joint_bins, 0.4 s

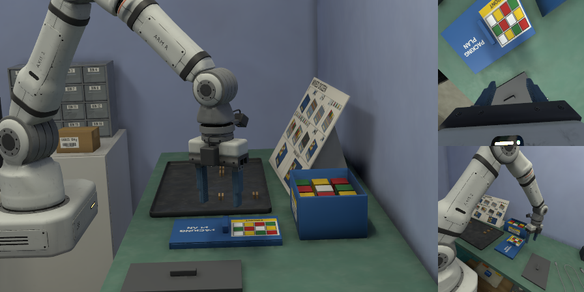R joints 26 25 107 0 48 -89, 512 -217 127, 0 0 -100, 89 -45 0, 66. Torso joints 472. Base. Camera 572 -1500 520, -4 98 -22, 100 4 -4

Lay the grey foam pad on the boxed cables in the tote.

160 123 136 128 124 37 153 128 128 128 128
